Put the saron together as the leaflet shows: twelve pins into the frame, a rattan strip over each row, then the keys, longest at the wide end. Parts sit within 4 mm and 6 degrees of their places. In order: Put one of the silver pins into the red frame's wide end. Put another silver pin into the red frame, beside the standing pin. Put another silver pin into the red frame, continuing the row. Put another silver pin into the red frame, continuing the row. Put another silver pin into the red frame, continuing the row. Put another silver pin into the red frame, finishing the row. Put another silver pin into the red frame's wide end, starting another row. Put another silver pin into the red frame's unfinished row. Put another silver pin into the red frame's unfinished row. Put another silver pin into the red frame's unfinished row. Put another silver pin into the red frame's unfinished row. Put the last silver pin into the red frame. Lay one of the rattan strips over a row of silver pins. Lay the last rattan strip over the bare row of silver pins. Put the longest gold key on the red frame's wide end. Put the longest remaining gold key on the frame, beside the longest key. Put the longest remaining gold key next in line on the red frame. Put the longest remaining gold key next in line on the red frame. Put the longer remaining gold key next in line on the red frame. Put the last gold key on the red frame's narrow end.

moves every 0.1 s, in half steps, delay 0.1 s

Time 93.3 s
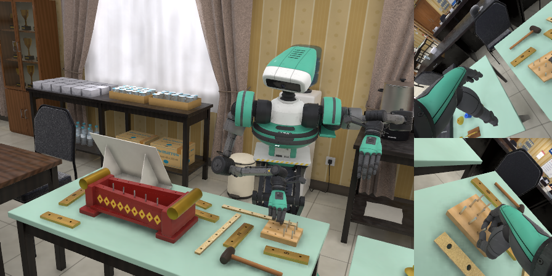C517 R585707612500600496485496401000t517536606i519554608m507543573r490540564l479539558e527675696 L655633593500600500544500590096t515512623i521394624m504394625r487393622l472396602e726603672

Rm500500497r500500497
Rm500500497l501501498
Rm500500497r500500497l500500498
Rm500500497r500500497l500500498
R500496500m500500497l500500498
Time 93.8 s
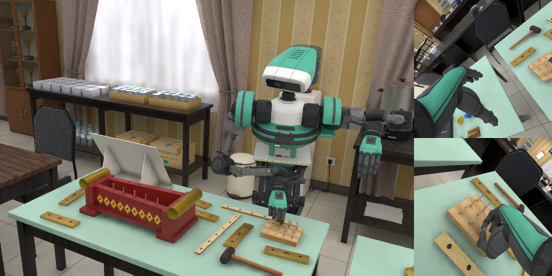C517 R585707612500600496485496401000t518536605i519553607m507543569r490540561l479540555e527675696 L655633593500600500544500590096t515512623i521394624m504394625r487393622l472396602e726603672

R500480500
R500460500m500501498r500501499l500501499
R497444502
R491436501500502500500e496494479
